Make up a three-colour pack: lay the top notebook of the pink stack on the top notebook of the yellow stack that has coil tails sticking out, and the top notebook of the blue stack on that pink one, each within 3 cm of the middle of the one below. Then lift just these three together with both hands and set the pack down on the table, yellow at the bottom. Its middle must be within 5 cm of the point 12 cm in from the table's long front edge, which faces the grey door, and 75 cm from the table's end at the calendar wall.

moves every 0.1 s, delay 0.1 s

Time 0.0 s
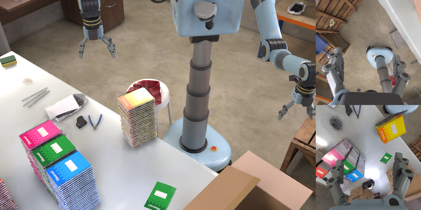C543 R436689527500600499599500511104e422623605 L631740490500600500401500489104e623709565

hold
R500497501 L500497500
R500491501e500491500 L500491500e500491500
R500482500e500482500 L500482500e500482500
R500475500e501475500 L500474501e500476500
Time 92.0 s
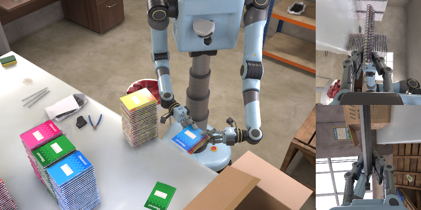C543 R537787517555505417497600504016e497770644 L545789509400504505496400500017e607748576

R500521500e501521500 L500522501e500525501
R500520500e500521500 L500521501e500526502
R500519500e501521500 L500520501e500526503
R500519500e501521500 L500521501e500526503
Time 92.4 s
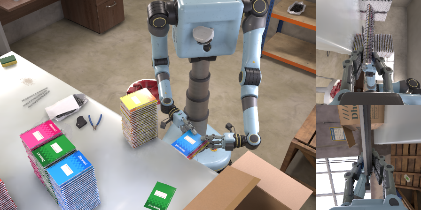C543 R537796517555505417497600504016e498779644 L545798509400504505496400500017e607758577

R500519500e501521500 L500521501e500526503
R500520500e501521500 L500521501e500526503
R500519500e501521500 L500520501499500501500e500526503
R500520500e501521500 L501521501e500527503
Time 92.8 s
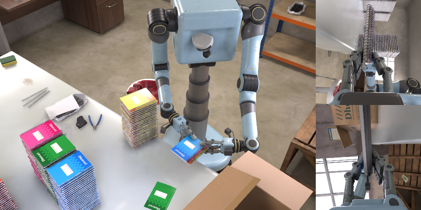C543 R537805518555506417497600504016e498788644 L545807509400504505496400499017e606769578

R500518500e501521500 L501519501e499528504
R500515500e501521501 L500516501e499529506
R499511500e501517501 L500512501e499524505
R500507500e501511500 L500508501e499515503
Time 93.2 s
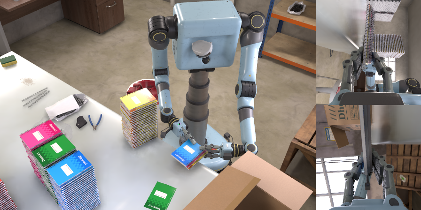C543 R537813518556506417497600505016e498797644 L545815509400504504496400499017e606780579

R500502499
hold
hold
hold
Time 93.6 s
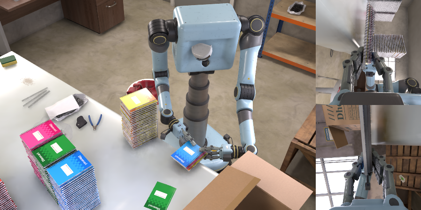C543 R537815517556505417497600504016e498800644 L545816509400504504496400500017e606784580

hold
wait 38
R500500499 L500501501
R500502498 L500503500
R499504498 L500505499
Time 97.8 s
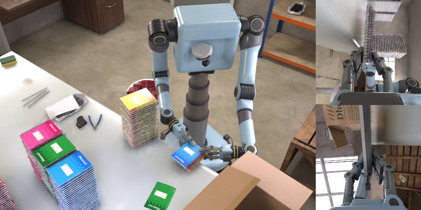C543 R537815517556505417497600504016e498800644 L545817509400504504496400499017e606784580

R499505498 L500506499
R499505498 L500506499
R500505498 L500505500
R500504499 L501505500
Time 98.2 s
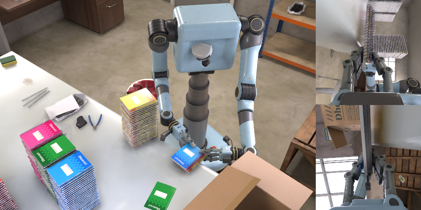C543 R537817517555505417497600504016e497800643 L545819508400504504496400499017e606782577

R500504500 L500505501
R500504500 L500505501
R500504500 L500505501
R500503500 L501504501
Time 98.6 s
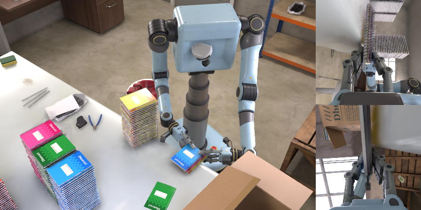C543 R537820516555505417497600504016e497800642 L545821508400504505496400499017e607779574

R500503500 L501503501
R500503500 L500504500
R500504500 L500505500
R500499500501500500500 L500500500
